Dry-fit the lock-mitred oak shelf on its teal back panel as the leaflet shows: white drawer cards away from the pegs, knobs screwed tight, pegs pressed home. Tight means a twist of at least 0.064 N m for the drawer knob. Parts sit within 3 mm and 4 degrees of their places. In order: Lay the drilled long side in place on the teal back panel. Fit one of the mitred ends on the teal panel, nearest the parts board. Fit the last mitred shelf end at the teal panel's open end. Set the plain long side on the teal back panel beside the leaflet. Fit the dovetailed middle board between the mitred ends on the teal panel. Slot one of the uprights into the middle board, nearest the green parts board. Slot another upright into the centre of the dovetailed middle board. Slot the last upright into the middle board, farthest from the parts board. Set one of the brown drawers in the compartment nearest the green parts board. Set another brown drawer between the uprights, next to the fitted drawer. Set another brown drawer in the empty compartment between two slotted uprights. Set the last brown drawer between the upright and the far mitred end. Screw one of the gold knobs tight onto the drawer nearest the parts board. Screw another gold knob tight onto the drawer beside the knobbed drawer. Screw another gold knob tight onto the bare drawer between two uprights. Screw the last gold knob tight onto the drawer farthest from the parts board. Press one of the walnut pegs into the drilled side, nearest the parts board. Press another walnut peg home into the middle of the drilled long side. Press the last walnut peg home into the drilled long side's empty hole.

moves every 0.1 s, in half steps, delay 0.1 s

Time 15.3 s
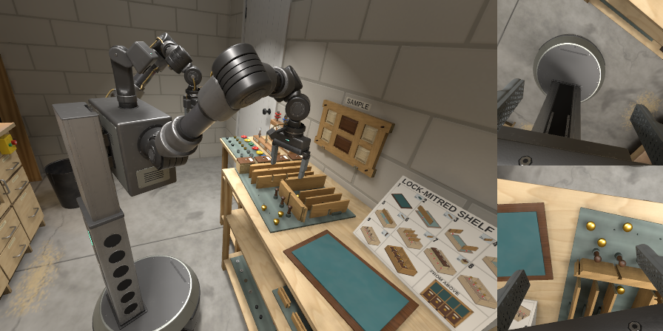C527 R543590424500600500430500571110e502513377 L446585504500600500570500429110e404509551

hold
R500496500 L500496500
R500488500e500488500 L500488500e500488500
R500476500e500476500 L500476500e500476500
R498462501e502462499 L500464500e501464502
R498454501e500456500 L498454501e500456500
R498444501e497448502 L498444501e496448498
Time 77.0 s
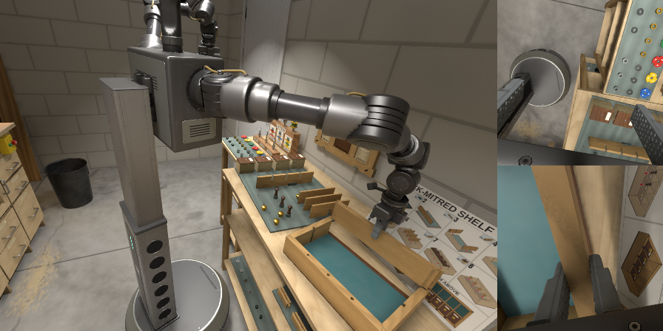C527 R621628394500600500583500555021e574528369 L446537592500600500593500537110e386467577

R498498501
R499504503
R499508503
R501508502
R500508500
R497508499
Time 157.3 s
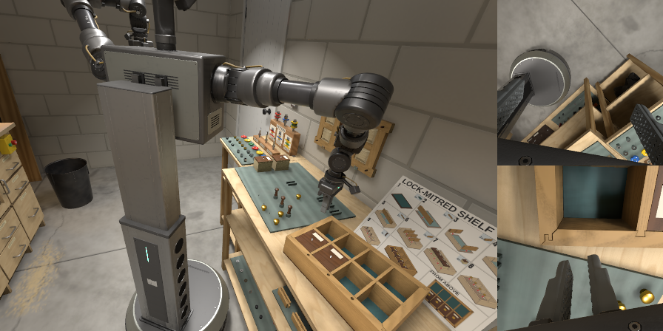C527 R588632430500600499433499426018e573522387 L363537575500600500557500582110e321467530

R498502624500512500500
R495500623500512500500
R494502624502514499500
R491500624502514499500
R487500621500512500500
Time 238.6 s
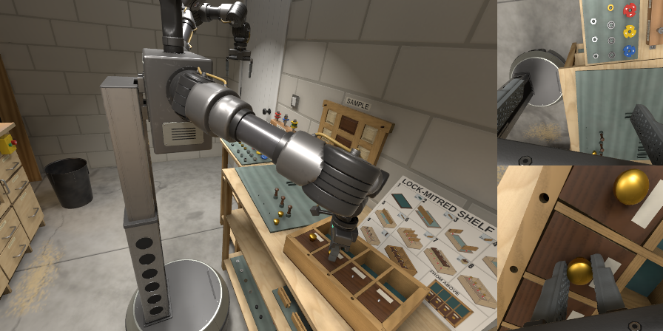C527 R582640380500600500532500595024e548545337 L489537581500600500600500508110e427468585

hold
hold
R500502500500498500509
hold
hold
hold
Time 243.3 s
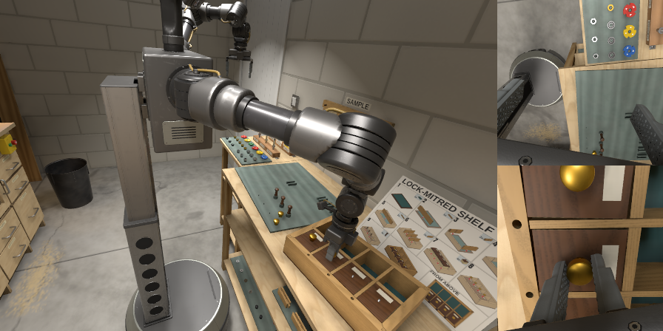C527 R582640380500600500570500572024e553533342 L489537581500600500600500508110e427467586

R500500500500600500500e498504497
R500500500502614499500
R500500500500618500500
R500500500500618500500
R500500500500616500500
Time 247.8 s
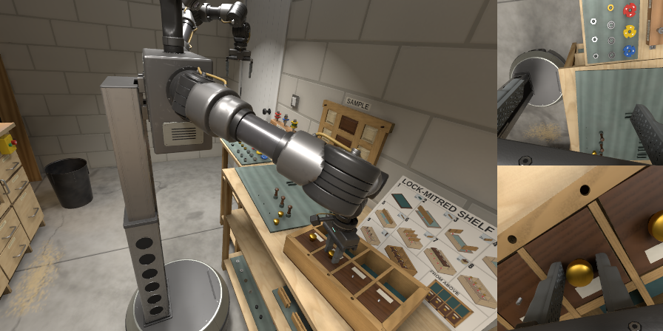C527 R582641380500600500467500594033e549545337 L489537581500600500600500508110e427468585

R500498500500386500500
R500500500500386500500
R500500500500386500500
R500500500500384500500e504490502
R500500500500384500500
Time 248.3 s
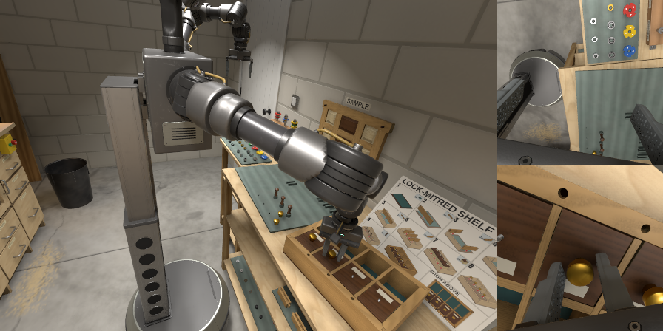C527 R582641380500600500404500526033e549543338 L489537581500600500600500508110e427468585

R500500500500386500500
R500500500500386500500
R500500500500386500500e505488504
R500500500500386500500
R500498500500386500500
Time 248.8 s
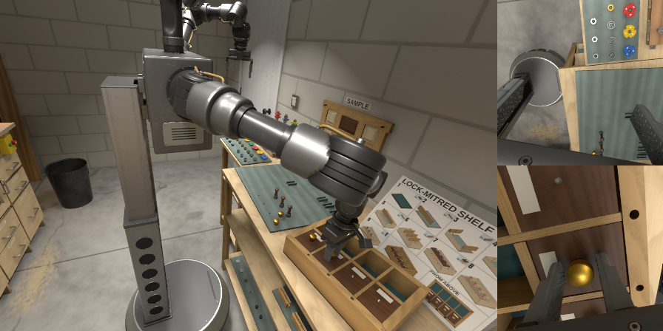C527 R582641380500600500424500435033e550541338 L489537581500600500600500508110e427468585

R498500501500388500500
R500500500500386500500
R500500500500384500500e506486506
R500498500500384500500
R500500500500386500500
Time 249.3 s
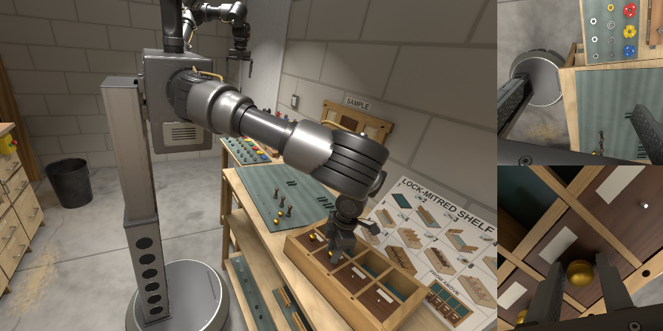C527 R582641380500600500500500400033e551539339 L489537581500600500600500508110e427468585

R498500501500386500500
R500500500502386499500
R500500500502386499500
R499500498500384500500e507486507
R500500500500392500500
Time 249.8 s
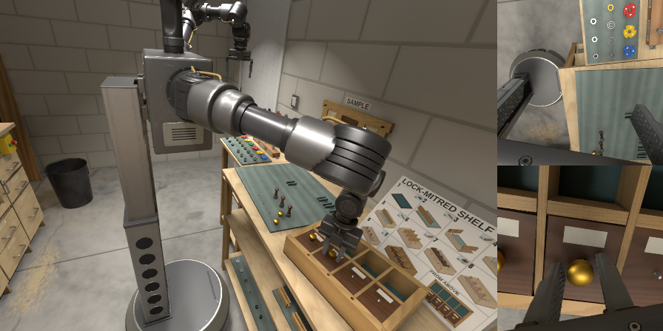C527 R582641380500600500587500451033e552537340 L489537581500600500600500508110e427468585

R500498500500428500500
hold
R500500500500494500500
R500500500
hold
R500500500500500500488
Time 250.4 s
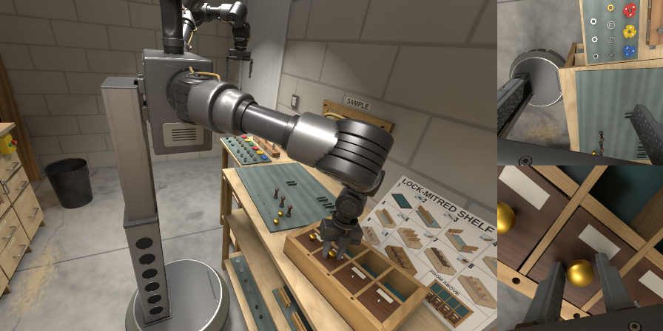C527 R582641380500600500600500490033e552535341 L489537581500600500600500508110e427468585

hold
hold
hold
R500498500500524500500
R500500500500568500500
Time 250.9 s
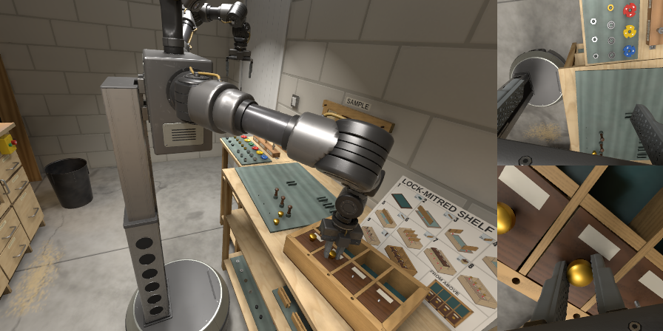C527 R582641380500600500599500490024e552535341 L489537581500600500600500508110e427468585

R500500500500602500500
R499500498500618500500
R500500500500620500500e495510496
R500500500500620500500
R500500500500620500500
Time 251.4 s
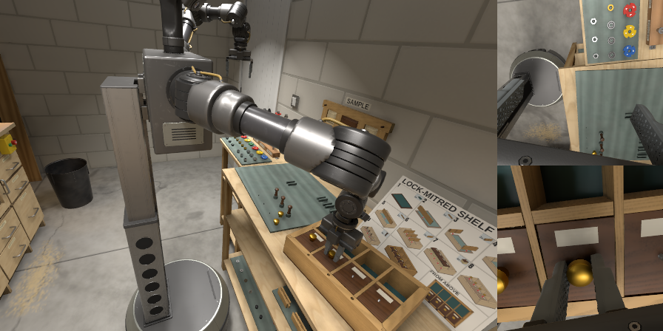C527 R582641380500600500556500417024e551537339 L489537581500600500600500508110e427468585

R498500501500620500500e499506498
R500500500500618500500
R500500500500618500500
R500500500500618500500
R500500500500620500500
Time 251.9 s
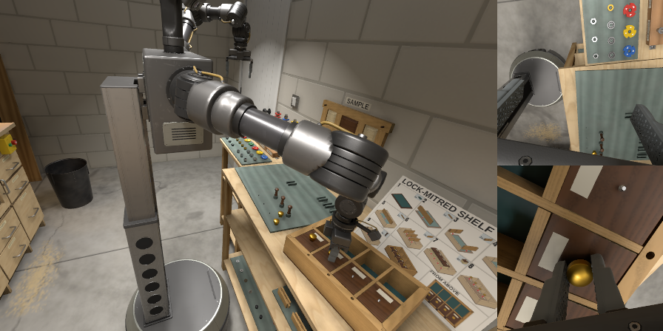C527 R582641380500600500460500408024e551539339 L489537581500600500600500508110e427468585

R500500500500620500500
R500500500500620500500e495506496
R500500500500618500500
R500500500500620500500
R500500500500620500500
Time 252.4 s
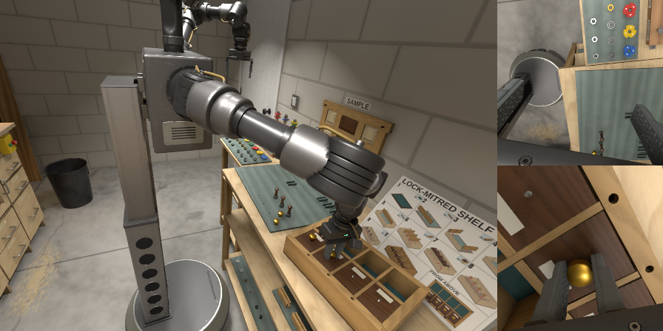C527 R582641380500600500401500484024e550542338 L489537581500600500600500508110e427467586

R500500500500620500500e499504498
R500500500500618500500
R500500500500620500500
R500500500500622500500
R500500500500620500500
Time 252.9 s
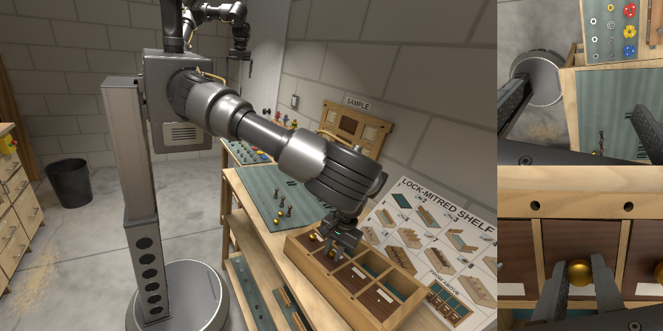C527 R582641380500600500434500575024e549544338 L489537581500600500600500508110e427468585

R500500500500596500500
R500500500500554500500
hold
hold
hold
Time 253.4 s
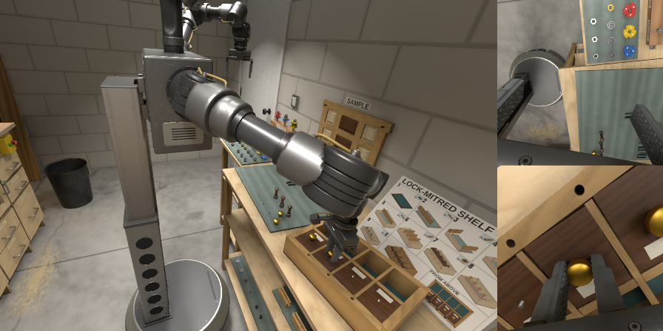C527 R582641380500600500481500598024e548546337 L489537581500600500600500508110e427468585

R500500500500500500511
hold
hold
hold
R500490500
R500470500
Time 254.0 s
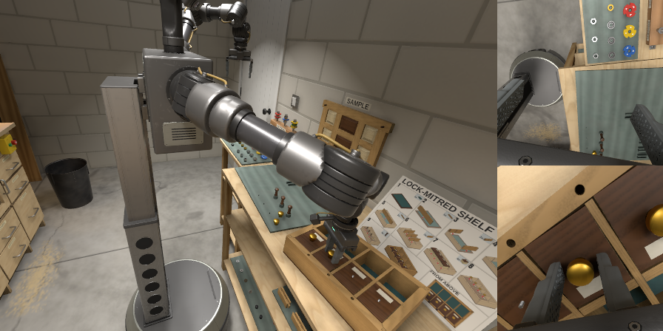C527 R582641380500600500482500598035e548546337 L489537581500600500600500508110e427468585

R495452511500496500500e502474496
R485444532500492500500e506472501
R471454558500486500500e520468520
R462472583500480500500e534472540
R454488600500476500500e542478556
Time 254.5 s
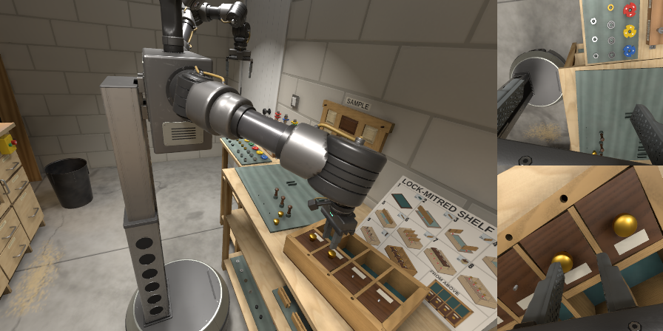C527 R579630387500600500475500597035e550541338 L489537581500600500600500508110e427467585

R451500607500472500500e546494573
R448506609500472500500e547494582
R448510609500472500500e547502596
R449510611501472502500e543506601
R449510611501472502500e539506609
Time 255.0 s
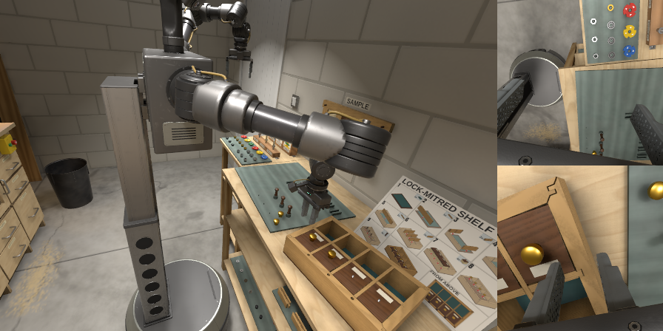C527 R566631413501600500454500589035e561538356 L489537581500600500600500508110e427468585

R449512608500474500500e535498614
R451512604500474500500e527502617
R455516595500476500500e517512606
R460522584500480500500
R468530564500484500500
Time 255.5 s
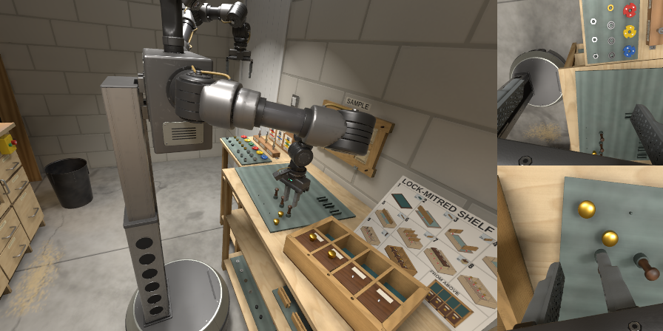C527 R555634438500600500436500576035e568539383 L489537582500600500600500508110e427468585

R480536542501490502500
R488530522501494502500
R494518509
hold
hold
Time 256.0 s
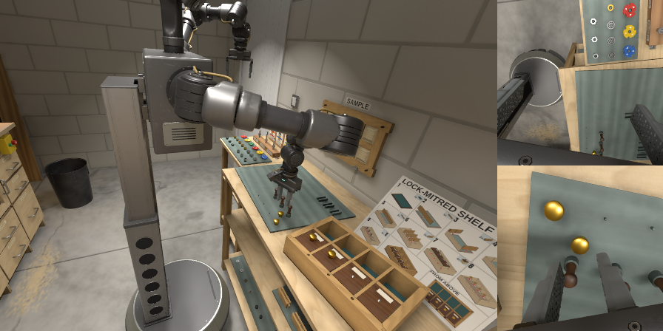C527 R551640446500600500431500572035e568545395 L489537581500600500600500508110e427468585

hold
R502512499
R502526499
R502536499
R500536500
R498536501
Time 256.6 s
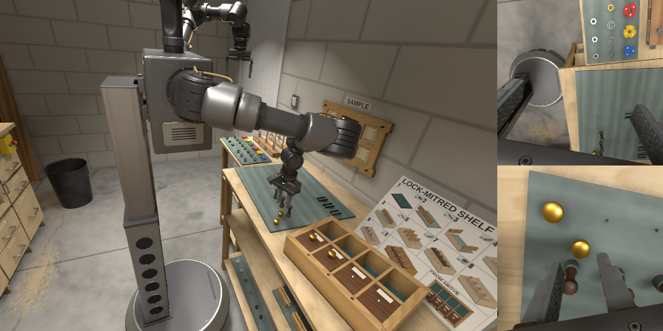C527 R551645446500600500431500572035e567548395 L489537581500600500600500508110e427468585

R500534500
R500536500
R500538500
R500540500e494520506
R500536500
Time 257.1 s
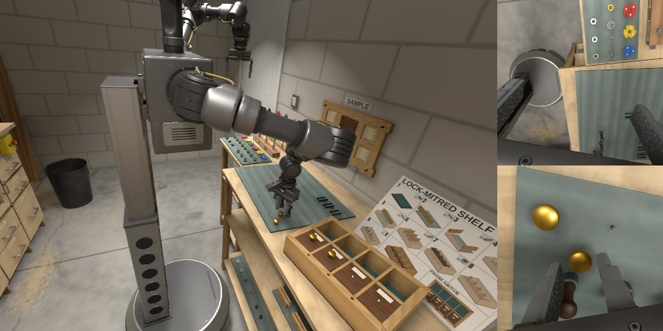C527 R551654446500600500431500572035e566555395 L489537582500600500600500508110e427468585

R502522499
hold
R500500500
hold
hold
R500500500502500499486
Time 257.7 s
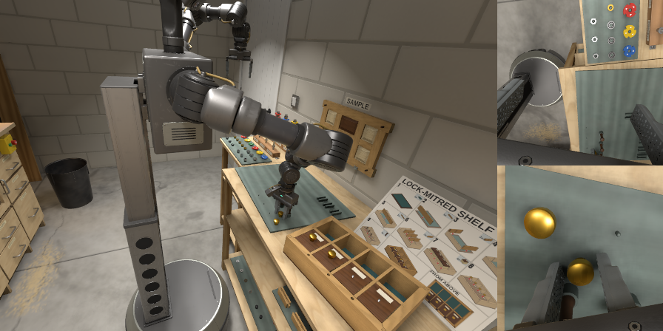C527 R551659446500600500431500572035e565557396 L489537581500600500600500508110e427468585

hold
hold
hold
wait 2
R500488500
R500472500
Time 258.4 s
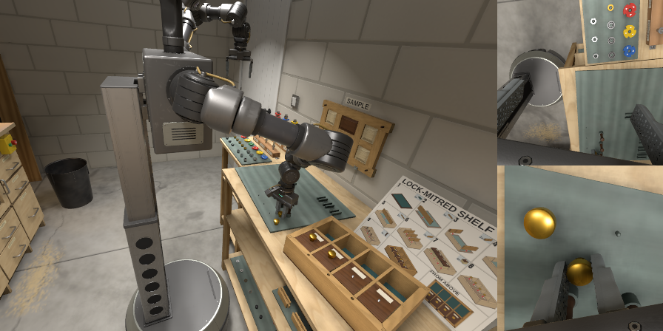C527 R551659446500600501431500572024e565557396 L489537581500600500600500508110e427468585

R502450496
R503432491498498501500
R512426478497490499500
R520432458500482500500
R532442436500476500500e505446427
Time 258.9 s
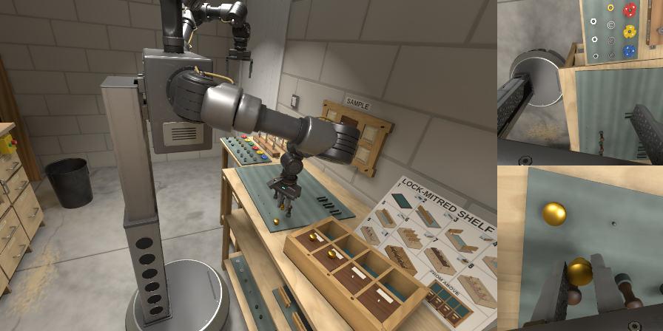C527 R552646445500600500429500570024e567549393 L489537582500600500600500508110e427468585

R541452417500470500500e498448410
R548460406500466500500e490452406
R547466401498462501500
R549468400500462500500
R551470399500462500500
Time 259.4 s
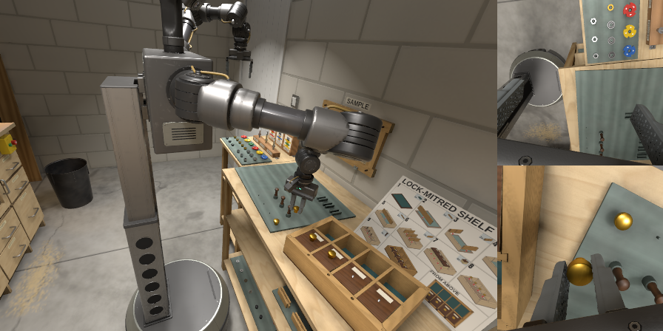C527 R562635425500600500413500550024e566537372 L489537581500600500600500508110e427468585

R551474399499462498500
R551474399499462498500
R551476399500460500500e465472425
R552476398498460501500
R552480401499460498500
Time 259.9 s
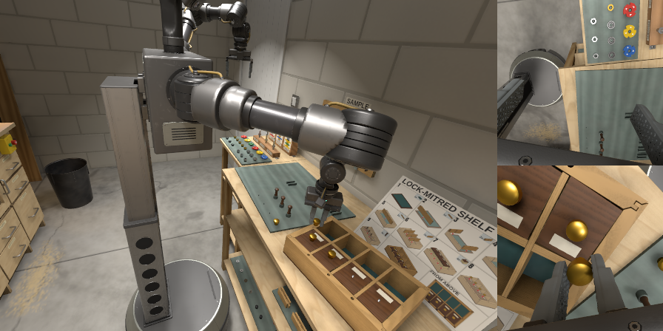C527 R574628401500600501402500520024e558531349 L489537581500600500600500508110e427468585

R551484399499462498500
R551492396500460500500
R552502398500460500500
R548522406499462498500e484502479
R541542417499468498500
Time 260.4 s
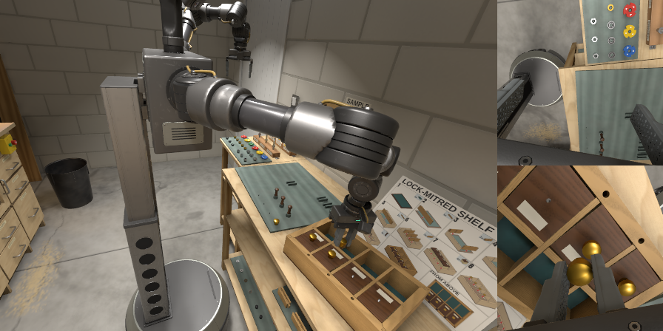C527 R587625376500600501401500487024e550528337 L489537581500600500600500508110e427468585

R531552441499476498500
R517552467
R507536488499494498500
R501518497
hold
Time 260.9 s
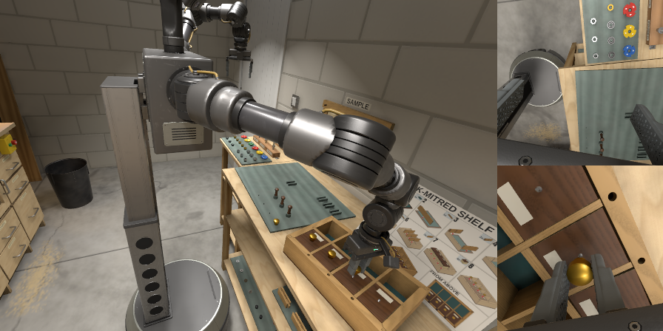C527 R594636363500600500405500470024e550532337 L489537581500600500600500508110e427468585

hold
hold
R500500500500498500500
R501504502500484500500
R501508502500470500500
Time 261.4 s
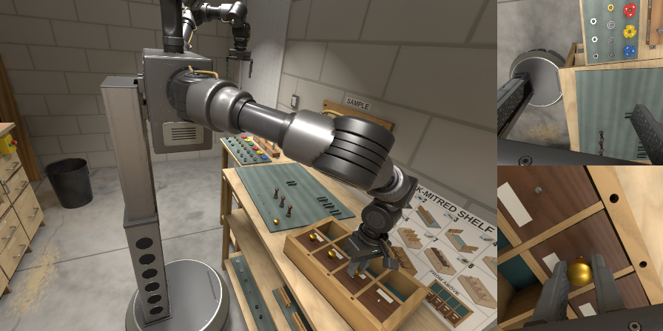C527 R594637363501600500405501468024e550533337 L489537581500600500600500508110e427468585

R498512501500462500500
R498512501500460500500
R498512501500458500500
R500510500500462500500
R500508500500474500500
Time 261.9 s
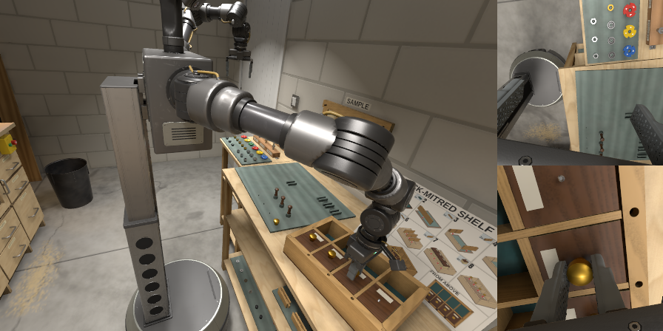C527 R594640363500600500420500439024e551533338 L489537581500600500600500508110e427468585

hold
R500498500500508500500
hold
hold
hold
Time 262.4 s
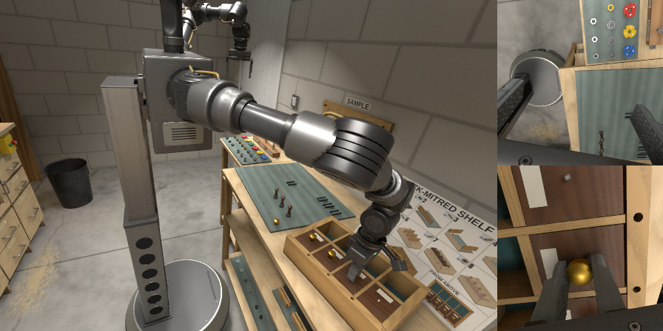C527 R594640363500600500423500437024e551534338 L489537581500600500600500508110e427468585

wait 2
R500500500500540500500
R500500500500582500500
R500498500500608500500
R500498500500610500500
R501500502500608500500e500508500
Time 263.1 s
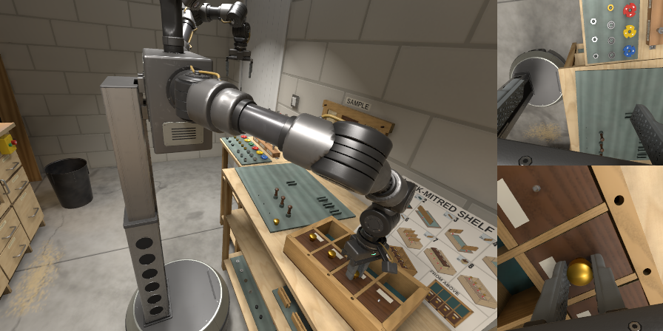C527 R594640363500600500403500475024e550535337 L489537581500600500600500508110e427468585

R500500500500608500500
R499498503500608500500
R499498503500610500500
R500500500501608502500
R500500500502608499500e498506497
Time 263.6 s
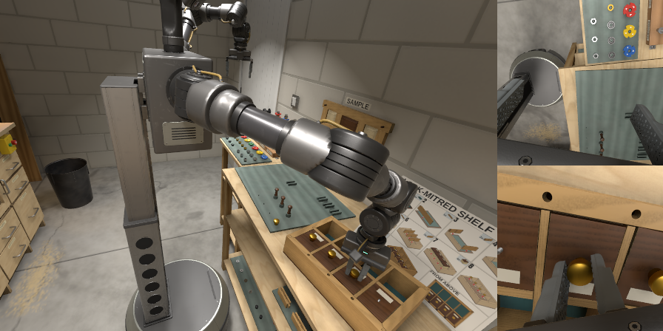C527 R594640363500600500421500562024e549538337 L489537581500600500600500508110e427467585

R500500500502610499500
R500498500500610500500
R500498500501610502500
R500500500500608500500
R500500500500608500500
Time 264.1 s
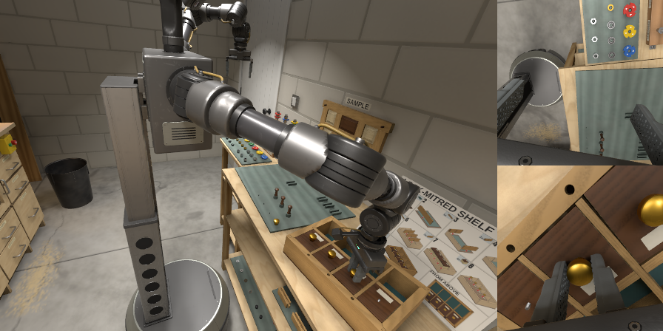C527 R594640363500600500502500600024e548540336 L489537581500600500600500508110e427467585

R500498500500602500500e499504498
R501498502500568500500
R501498502500530500500
hold
hold
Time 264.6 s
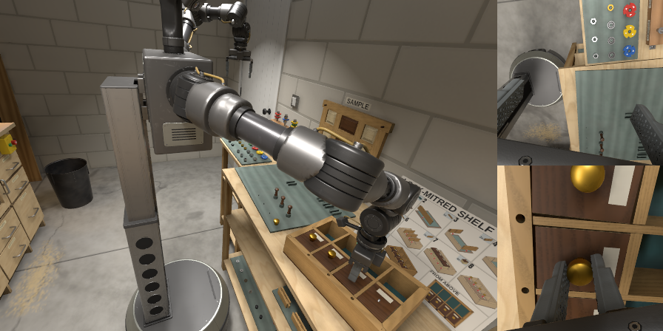C527 R594640363500600500563500578024e548542336 L489537581500600500600500508110e427468585

R498500501502500499510
R498500501502500499509
hold
R500498500
R500500500500492500500
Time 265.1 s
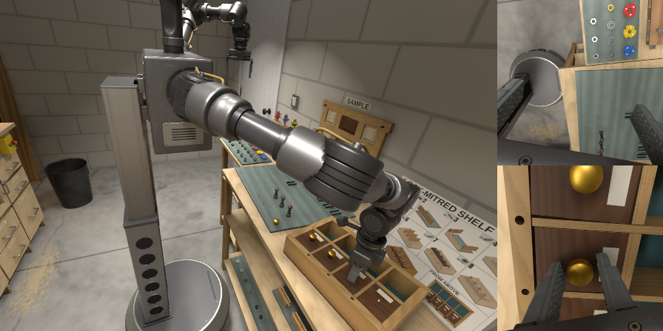C527 R594640363500600501563500577033e548542335 L489537581500600500600500508110e427468585

R500500500500454500500
R500500500499414498500
R500500500499388498500
R500500500500382500500e506484506
R500500500500378500500
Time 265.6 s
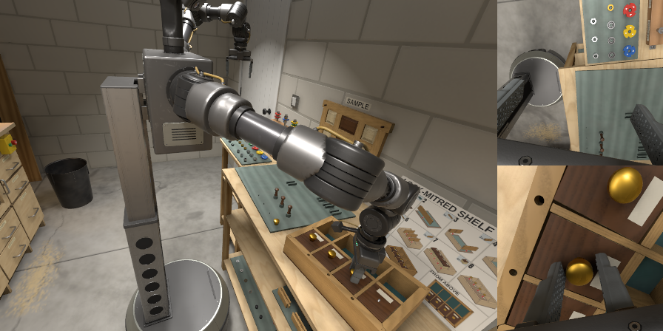C527 R594640363501600500521500598033e548541335 L489537581500600500600500508110e427468585

R500498500500378500500
R500500500500380500500
R500500500500380500500
R499500498499380498500
R499500498499380498500e505484504
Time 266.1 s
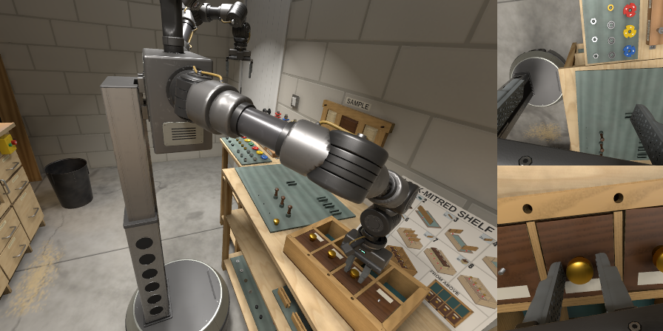C527 R594640363500600501428499570033e549538337 L489537581500600500600500508110e427468585

R500498500500380500500
R498498501500380500500
R499500503500380500500
R500500500499378498500
R500500500500378500500
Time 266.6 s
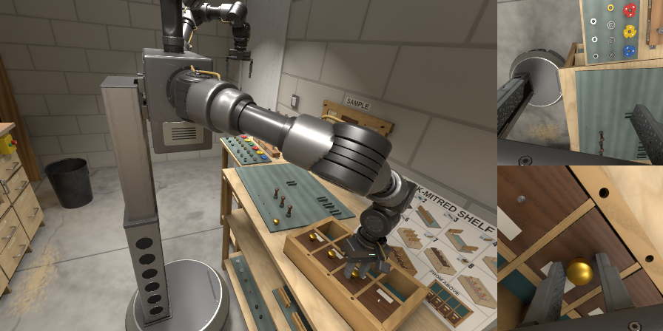C527 R594640363500600500403500476033e550535337 L489537581500600500600500508110e427468585

R500500500500380500500
R500500500500380500500
R500500500499380498500
R500498500499380498500e499500498
R499500498500380500500
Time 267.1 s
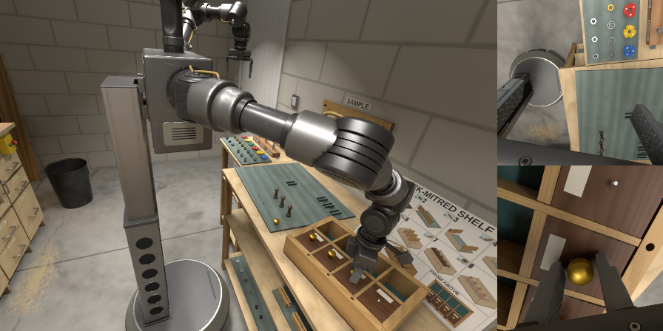C527 R594640363500600500470500405033e551533339 L489537581500600500600500508110e427468585

R499500498500380500500e498506497
R500500500500380500500
R500500500500380500500e499504498
R500498500500380500500
R500498500500380500500e499502498
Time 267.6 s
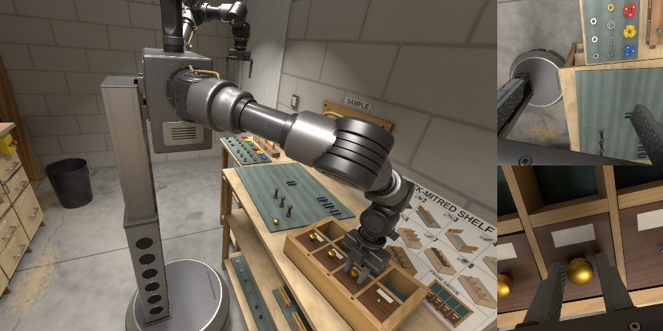C527 R594640363500600500565500424033e551534338 L489537581500600500600500508110e427468585

R500498500500380500500
R500502500500380500500
R500500500500380500500
R500500500500380500500
R500500500500388500500e508478512
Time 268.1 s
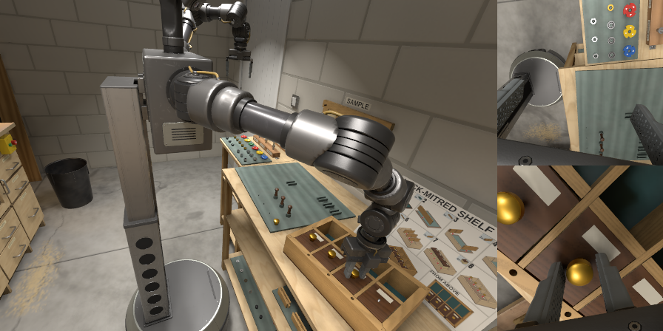C527 R594640363500600500599500515033e551533339 L489537581500600500600500508110e427468585

R498500501500426500500
R500498500500468500500
hold
R500500500500500500500
hold
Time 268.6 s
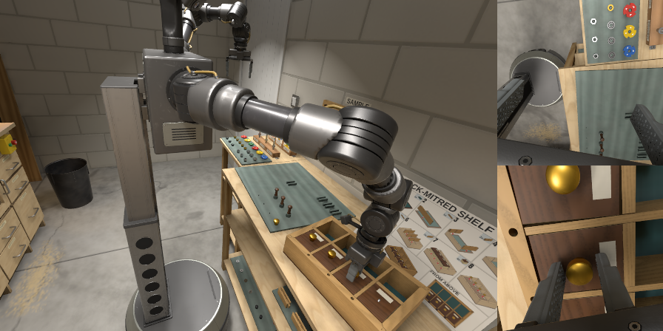C527 R594640363500600500578500563033e552530340 L489537582500600500600500508110e427468585

R500500500500500500488
hold
hold
hold
R498500501500524500500
R498500501500568500500e492522488
